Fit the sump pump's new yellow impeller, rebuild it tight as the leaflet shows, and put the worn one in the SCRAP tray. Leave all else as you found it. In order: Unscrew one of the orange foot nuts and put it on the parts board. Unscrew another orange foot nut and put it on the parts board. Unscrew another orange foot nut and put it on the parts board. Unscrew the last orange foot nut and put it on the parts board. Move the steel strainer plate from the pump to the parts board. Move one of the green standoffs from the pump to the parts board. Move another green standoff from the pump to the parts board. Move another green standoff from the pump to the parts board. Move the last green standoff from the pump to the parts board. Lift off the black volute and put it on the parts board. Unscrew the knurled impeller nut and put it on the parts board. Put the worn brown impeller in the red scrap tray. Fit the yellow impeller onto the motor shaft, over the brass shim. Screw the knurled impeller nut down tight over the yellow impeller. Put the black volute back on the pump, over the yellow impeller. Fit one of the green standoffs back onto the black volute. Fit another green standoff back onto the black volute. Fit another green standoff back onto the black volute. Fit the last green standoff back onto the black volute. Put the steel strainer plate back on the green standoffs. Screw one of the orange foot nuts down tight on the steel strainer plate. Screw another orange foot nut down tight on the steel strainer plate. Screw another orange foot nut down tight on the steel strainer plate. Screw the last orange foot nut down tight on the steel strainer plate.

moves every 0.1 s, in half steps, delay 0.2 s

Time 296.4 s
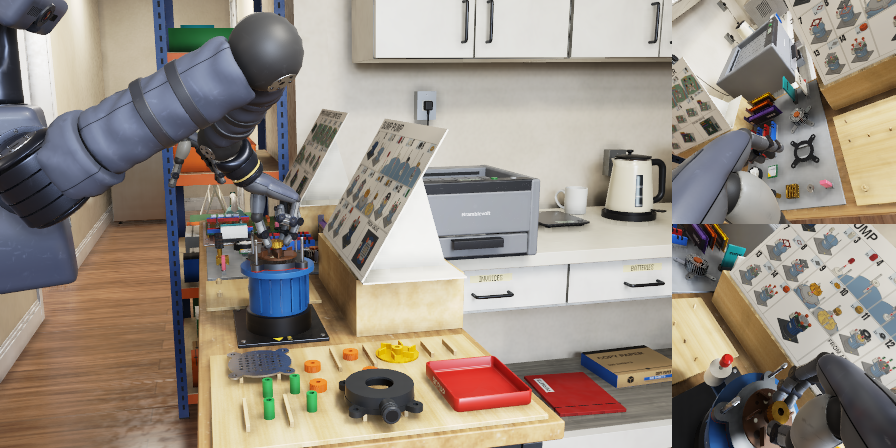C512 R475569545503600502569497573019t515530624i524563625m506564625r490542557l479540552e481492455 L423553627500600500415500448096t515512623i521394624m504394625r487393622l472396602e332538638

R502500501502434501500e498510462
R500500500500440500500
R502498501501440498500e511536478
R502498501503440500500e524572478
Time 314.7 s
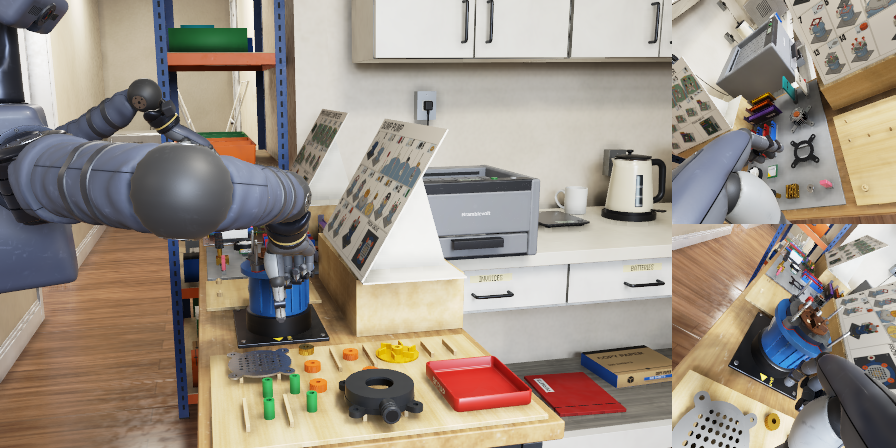C512 R480580505501600503506497600048t515503625i515589625m506544575r490541566l479540559e465524402 L423553627500600500415500448096t515512623i521394624m504394625r487393622l472396602e333538638

R492400559497564503500t500511500i500488500
R492426572499558502500t500510500i500488500e553420589
R491456576499550502500t500509500i500495500e547416603
R491480560500536503500t500509500i500494500
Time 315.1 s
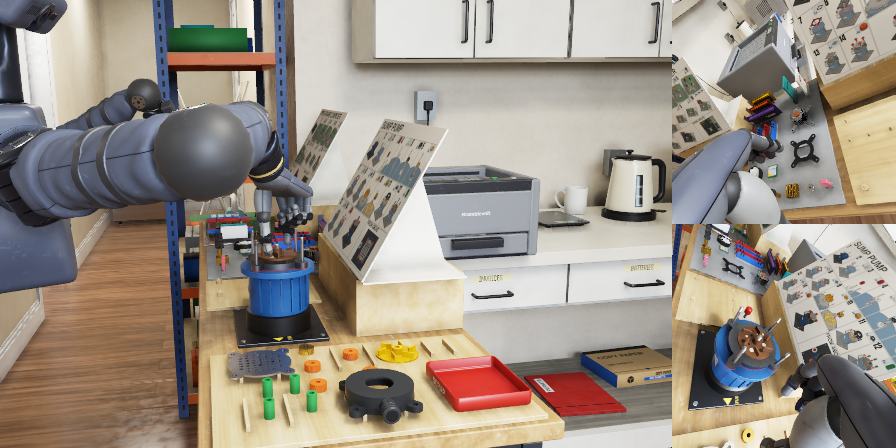C512 R478559517502600501550498587028t515515625i515574626m506543574r490541566l479540559e473511414 L423553627500600500415500448096t515512623i521394624m504394625r487393622l472396602e333538638

R493494539502522501500t500499499i500497499
R494500535500518500500t500507498i501487498m500500498r500500499l500500499
R494502547500524500500t500505500i500498500m500501500r500499500l500499500
R490506570499532502500t501510498i501493498m500500499r500500499l500500499
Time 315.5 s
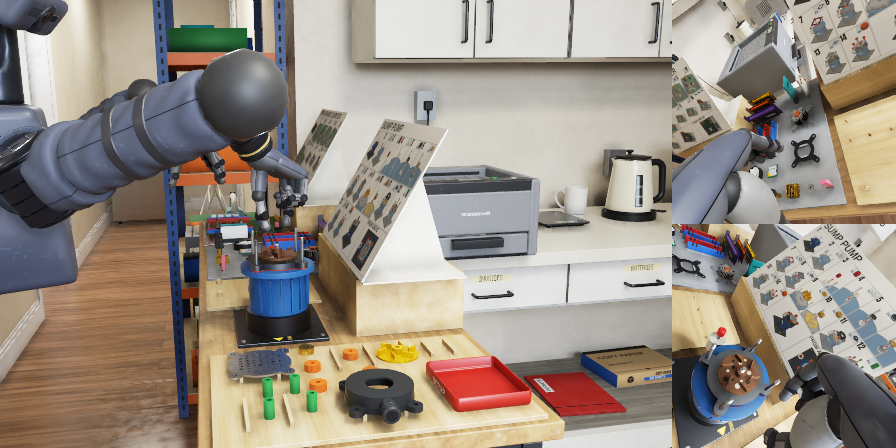C512 R477557529501600501569499572015t515523624i516564624m506543573r490541565l479540559e479502430 L423553626500600500415500448096t515512623i521394624m504394625r487393622l472396602e333538638

R487510589499538502500t500499501i499504501m500500501r500500501l500500501e512456634
R489516575500532500500t500503500i500497500r501500500l501500500
R494520542500520500500t500512497i501489497m500500498r500500498l501500498
R498530514t500499500i500503500m500500501r500500501l501500500
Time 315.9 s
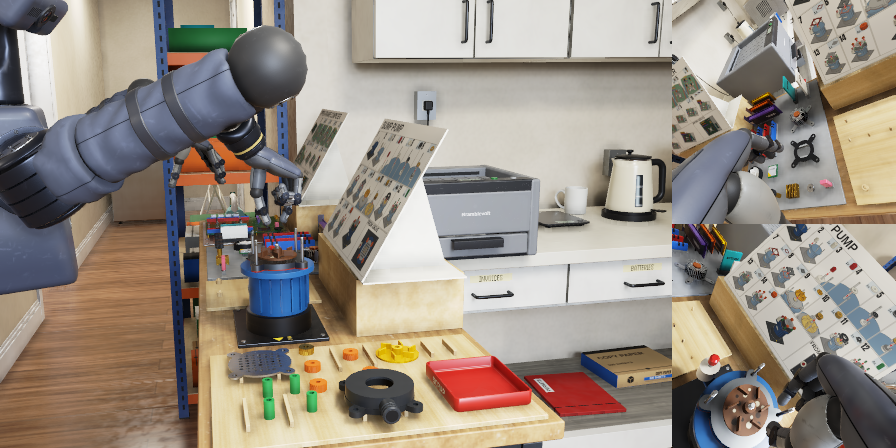C512 R475559544500600500584500555012t515527624i516565625m506543574r490540566l479539559e482494455 L423553627500600500415500448096t515512623i521394624m504394625r487393622l472396602e333538638

R502538501m500500501r500500501l500500501
R501542498i499509502
R498540499
R498526499
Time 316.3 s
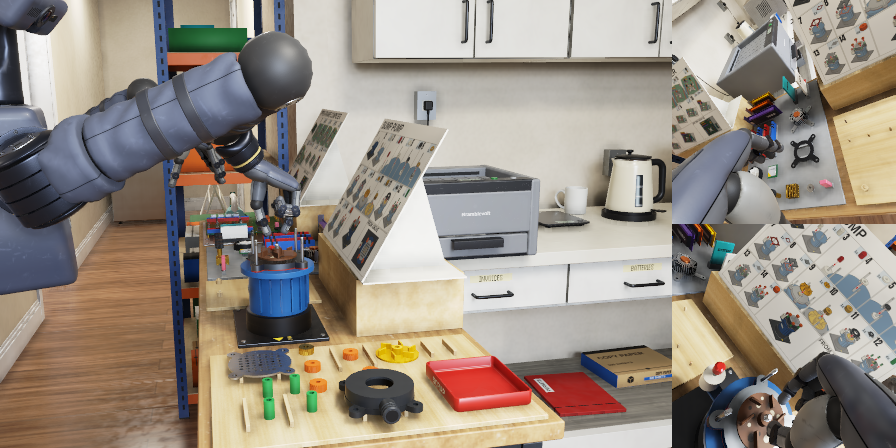C512 R475567546500600500585500552013t515527624i516566625m506544574r490540566l479539559e484497460 L423553627500600500415500448096t515512623i521394624m504394625r487393622l472396602e333538638

hold
hold
hold
R502502501500474500500e501504477
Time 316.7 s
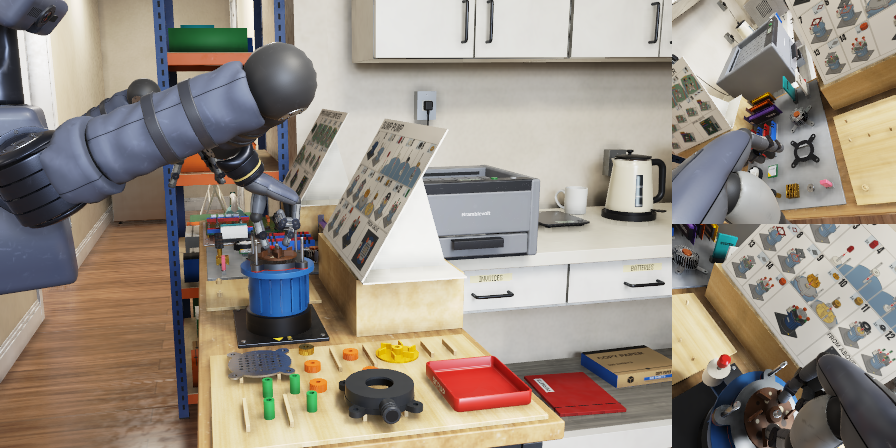C512 R475570545500600500585500552014t515526624i516567625m506544574r490540566l479539560e485499461 L423553627500600500415500448096t515512623i521394624m504394625r487393622l472396602e333538638

R500506503500450500500
R501512498500456500500
R500516497502474501500
R500518497500488500500t498500500
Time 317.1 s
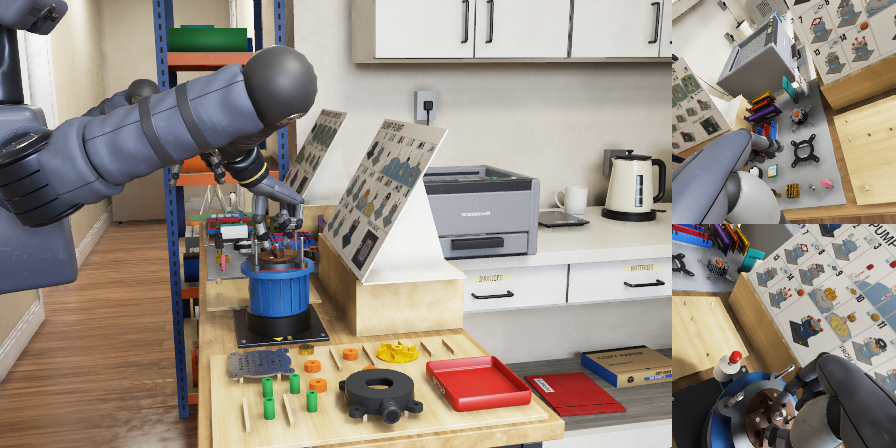C512 R475571546500600500569500572014t516526624i516567625m506544574r490540566l479539560e485501455 L423553627500600500415500448096t515512623i521394624m504394625r487393622l472396602e333538638

hold
Rt497499501
Rt499505500i501493499m500500499r500500499l500500499
Rt500514496i502484495m500500497r500500497l500500497
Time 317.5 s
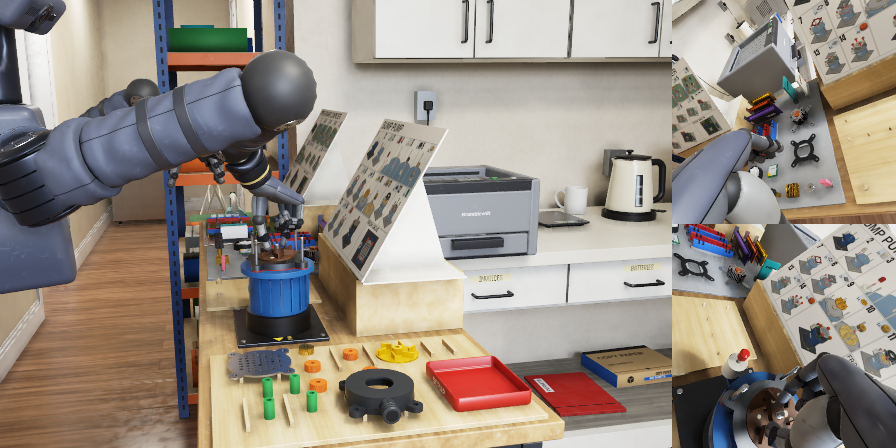C512 R474571546500600500565500576013t516527624i515567625m506544574r490540566l479539560e485502453 L423553627500600500415500448096t515512623i521394624m504394625r487393622l472396602e333538638

R505522497500502500500t501520494i503479493
R507526498t500517495i501488496m500500497r500500497l501500497
Rt500508498i501492497m500500497r500500497
Rt500506499i501494498m500500497l501501498
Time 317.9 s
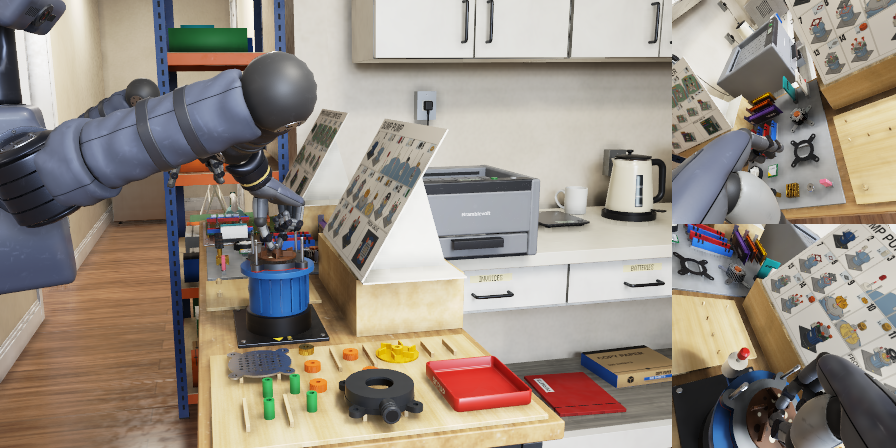C512 R475571546500600501565499576000t516537621i517555622m506544571r490540562l479539556e486503453 L423553627500600500415500448096t515512623i521394624m504394625r487393622l472396602e333538638

Rt500505499i501495498m500500497r500500497l500501498
Rt500504499m500500497l500500498
Ri500496499m500500497r500500497l500500498
Rm500500497l500501498
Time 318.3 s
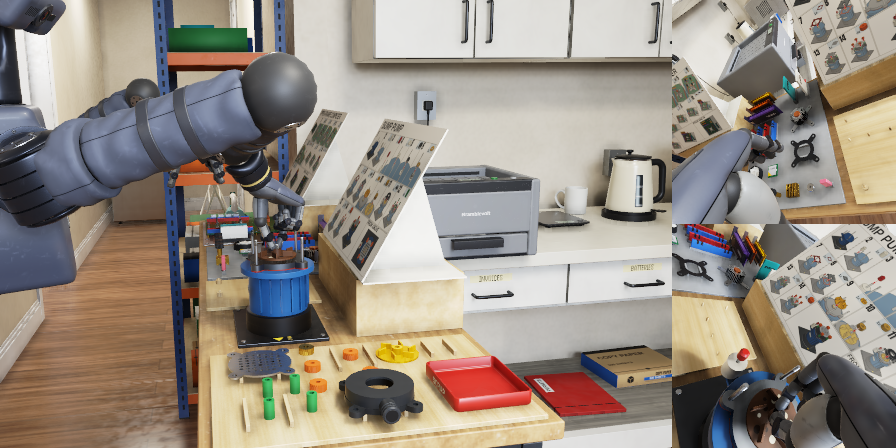C512 R475571546501600501565499576000t517538621i517556622m506544567r491540559l479540554e486503453 L423553627500600500415500448096t515512623i521394624m504394625r487393622l472396602e333538638

hold
Rt500503500m500501498r499501499l500501499
Rm500501498l500501499
Rr500501499
Ri501497499r500502499
hold
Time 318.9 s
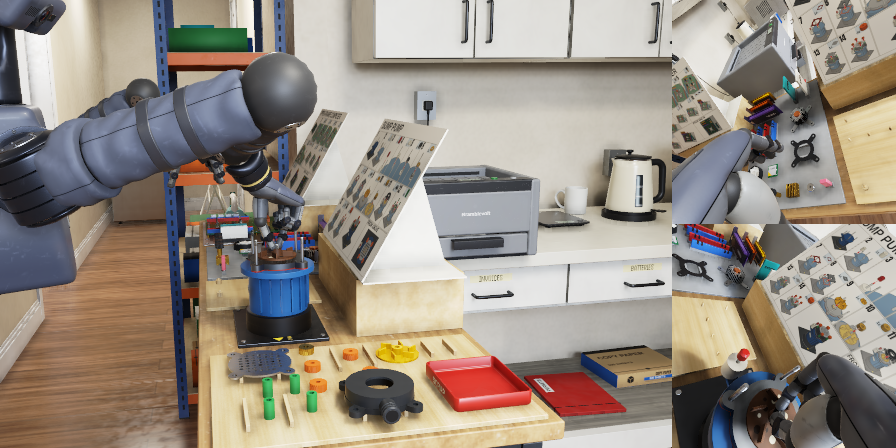C512 R475571546501600501565499576000t517538621i517556623m507545563r490542556l478542551e486503453 L423553627500600500415500448096t515512623i521394624m504394625r487393622l472396602e333538638

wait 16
R504516495t499501500i500498500m500500501
R504510495t499496501i499503501m500499505r500499502l501498502
R504510498t498490502i498509502m500499508r500498507l500499504
R503508497t498489503i498511503m500499509r500498509l500498505
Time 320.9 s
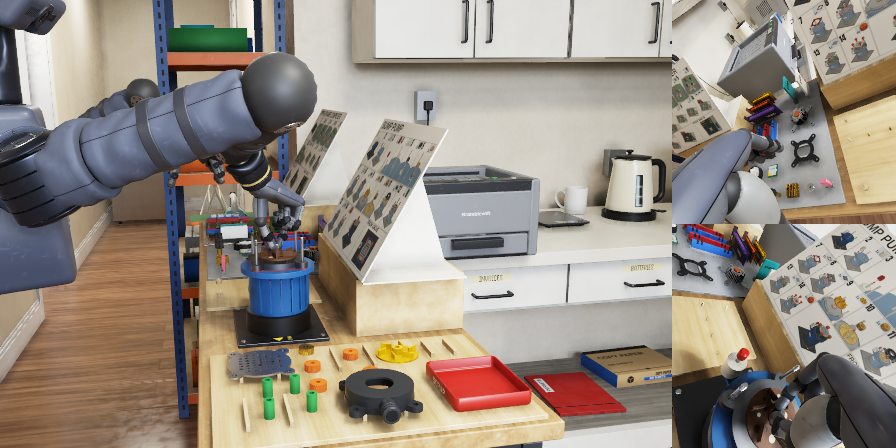C512 R475571546500600501565499576000t517538621i517556623m507544564r490542557l479541551e485503452 L423553627500600500415500448096t515512623i521394624m504394625r487393622l472396602e333538638

R501504496499512502500t497488503i498509502r500499506
R501496498500522500500t498491502l500500502e497486519
Rt499498501i500501500m500500502r500500501l500500502
Rt500501500r500500501
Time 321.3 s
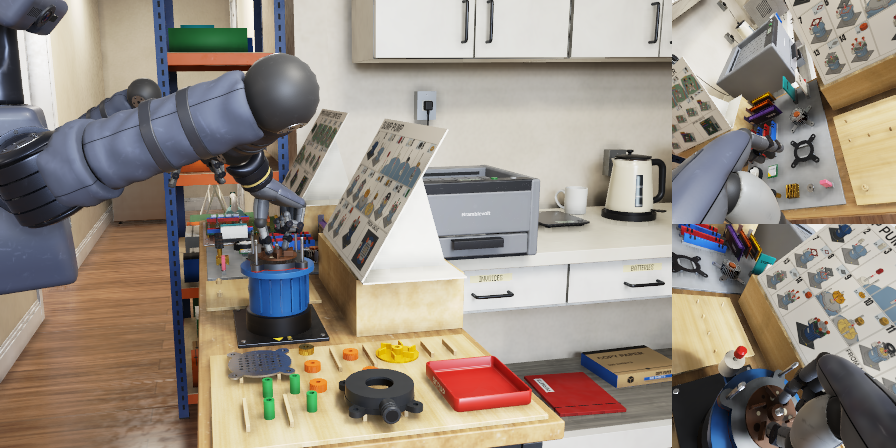C512 R475572545500600500571500570015t515525624i515568626m507543573r490540565l478539557e485502454 L423553627500600500415500448096t515512623i521394624m504394625r487393622l472396602e333538638

R500500500500502500500l500500502
R501500498
Rl501500501
R500502500
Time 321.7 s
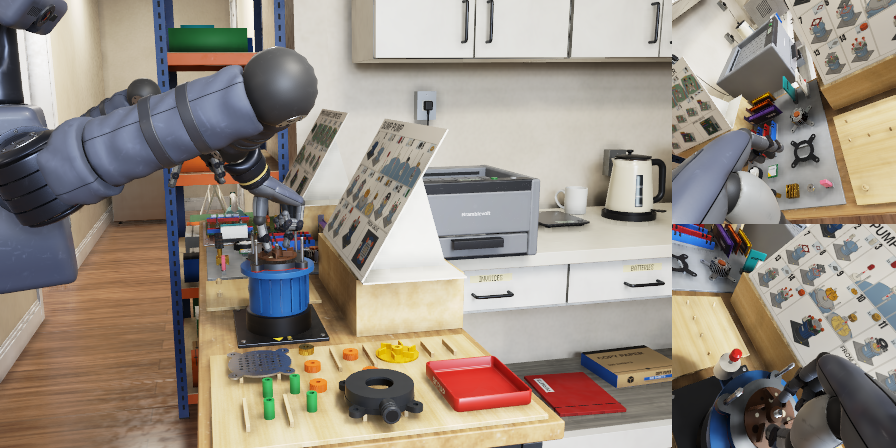C512 R475571545500600500573500568015t515526625i515568626m507543574r490540566l478540559e485501455 L423553627500600500415500448096t515512623i521394624m504394625r487393622l472396602e333538638

R497508500500496500500
R497514500500492500500
hold
hold
